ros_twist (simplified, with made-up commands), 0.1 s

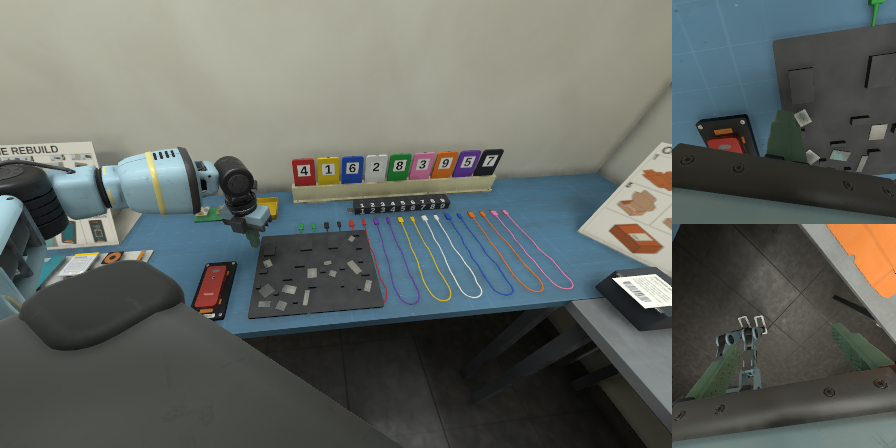R 335 -384 1141, 0 0 -100, 0 -100 0, 110. L 448 452 888, 0 0 -100, 23 -97 0, 0. Base. Head 29 43. Camera 154 39 1381, 64 35 -68, 48 -88 0

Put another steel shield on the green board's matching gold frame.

right_twist: {linear: {x: 0.000, y: 0.000, z: 0.000}, angular: {x: 0.00, y: 0.00, z: 0.00}}
right_gripper: {position: 0.110}
left_twist: {linear: {x: 0.000, y: 0.000, z: 0.000}, angular: {x: 0.00, y: 0.00, z: 0.00}}
left_gripper: {position: 0.000}
cmd_vel: {linear: {x: 0.038, y: -0.079}, angular: {z: -0.05}}
head: {pan: 0.00, tilt: 0.00}
